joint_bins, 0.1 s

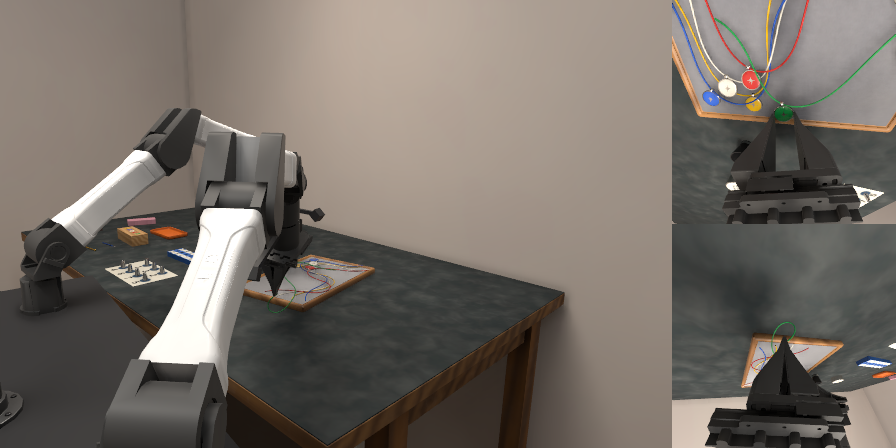R joints 48 63 38 54 86 18, 424 145 57, 24 36 -90, -54 82 19, 0. L joints -8 55 55 67 95 109, 575 345 44, 5 9 -99, -89 -46 -9, 24. Camera -28 -618 394, 60 77 -23, 79 -61 1

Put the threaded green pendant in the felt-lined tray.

128 128 128 125 127 130 0 128 128 128 128 128 128 77
